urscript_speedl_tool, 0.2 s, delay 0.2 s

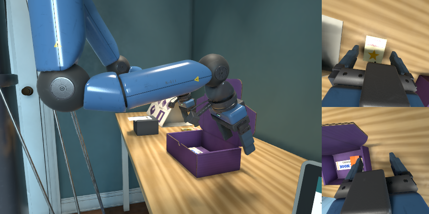R 212 190 579, 41 87 29, 36 14 -92, 80. L 159 257 1104, 30 95 12, 37 0 -93, 94. Base. Camera 309, 0 16 99, 100 0 0

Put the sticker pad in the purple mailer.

speedl(in_tool([0.000, 0.000, 0.000, 0.00, 0.00, 0.00]), a=5) # right
rq_move(39) # right
speedl(in_tool([-0.016, 0.000, 0.046, 0.00, 0.00, 0.00]), a=5) # left
rq_move(1) # left
set_base([0.000, 0.000, 0.00])
